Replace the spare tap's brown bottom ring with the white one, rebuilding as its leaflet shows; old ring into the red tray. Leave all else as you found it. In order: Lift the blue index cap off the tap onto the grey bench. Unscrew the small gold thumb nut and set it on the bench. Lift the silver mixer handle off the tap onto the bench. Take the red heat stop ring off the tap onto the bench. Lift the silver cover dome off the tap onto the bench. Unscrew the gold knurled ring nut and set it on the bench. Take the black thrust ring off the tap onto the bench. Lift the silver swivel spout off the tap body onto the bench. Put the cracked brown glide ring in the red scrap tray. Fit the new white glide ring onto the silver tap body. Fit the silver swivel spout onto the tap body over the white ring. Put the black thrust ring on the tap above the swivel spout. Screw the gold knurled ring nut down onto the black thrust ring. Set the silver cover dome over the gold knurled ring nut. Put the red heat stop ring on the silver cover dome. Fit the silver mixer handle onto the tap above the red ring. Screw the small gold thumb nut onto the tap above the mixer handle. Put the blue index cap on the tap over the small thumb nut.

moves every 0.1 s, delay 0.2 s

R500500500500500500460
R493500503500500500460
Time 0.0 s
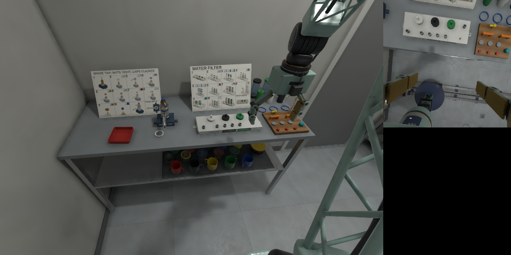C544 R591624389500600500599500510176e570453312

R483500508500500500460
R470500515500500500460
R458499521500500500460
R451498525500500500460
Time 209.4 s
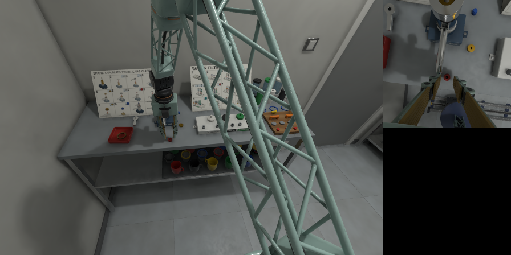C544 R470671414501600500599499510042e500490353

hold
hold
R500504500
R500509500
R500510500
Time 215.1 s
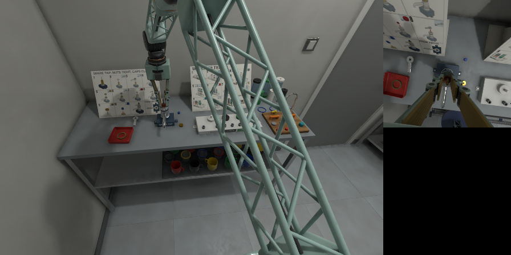C544 R459644455500600500599500510028e501499362

hold
R500494500
R500484500
R500473500
R500467500
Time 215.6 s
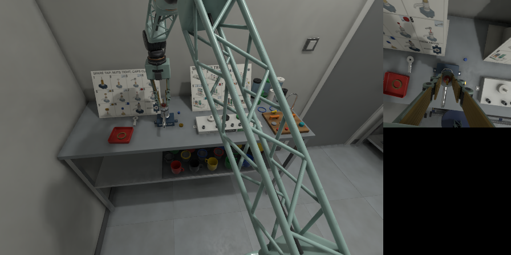C544 R459642455500600500599500510036e501499362

R495470500499500500518
R485479501
R471491503
R457500504
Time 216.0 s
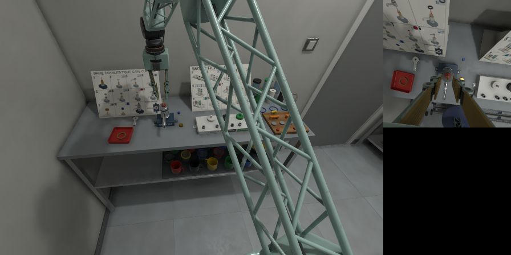C544 R458630455500600500599500510040e502494358

R449508506
R447516506
R449522505
R451527505
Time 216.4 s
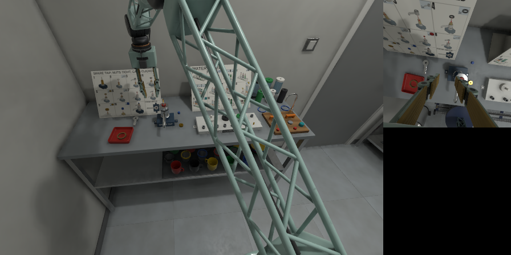C544 R441630457501600499599499510054e493501360

R455533504
R460538504
R465544503
R472548503
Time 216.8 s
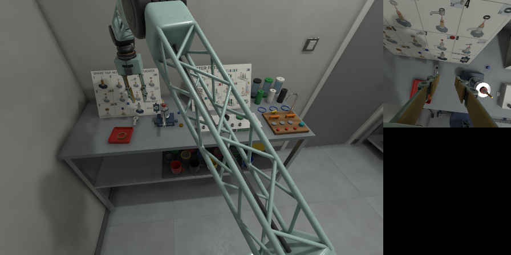C544 R421641459502600499599499510054e480516365

R480549502
R486548502
R492541501
R497529501
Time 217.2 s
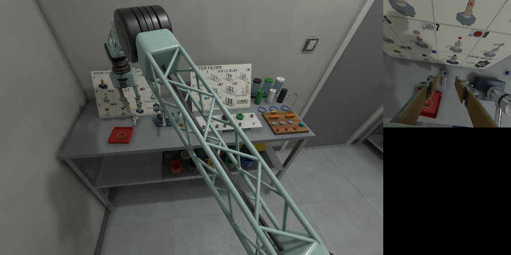C544 R410660460502600499599499511054e471531369

R500515500
R500506500
R500502500501500501500
R500500500
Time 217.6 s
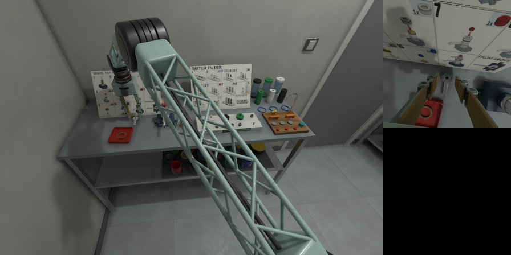C544 R409671460501600499599499510054e468538371

hold
R500503500
R500511500
R500515500
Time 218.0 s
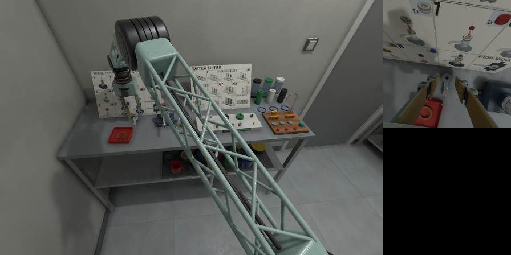C544 R409671460500600500599500510054e469537371

R500515500
R500509500
R500505500
hold
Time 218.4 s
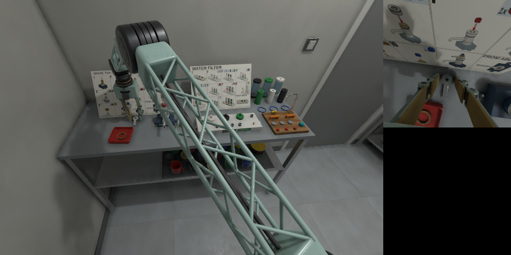C544 R409676460500600500599500510054e468540372

R500500500500500500460
R500500500500500500460
R500500500500500500460
R500500500500500500460
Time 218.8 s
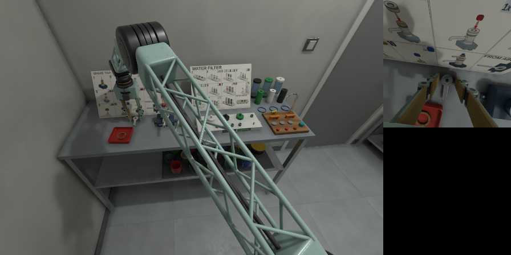C544 R409677460500600500599500510053e468541372

R500500500500500500463
hold
hold
hold
